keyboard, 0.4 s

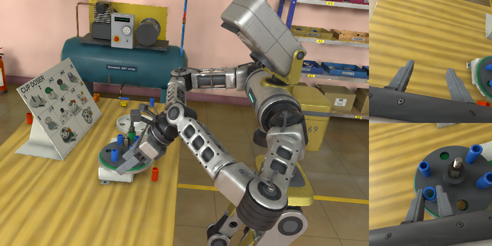R -120 630 1054, -65 76 7, 10 0 100, 22. L -112 519 795, -67 74 6, 9 0 100, 60. Base. Camera 761, 4 44 90, 100 -9 0

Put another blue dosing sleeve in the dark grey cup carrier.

R> f5 x5
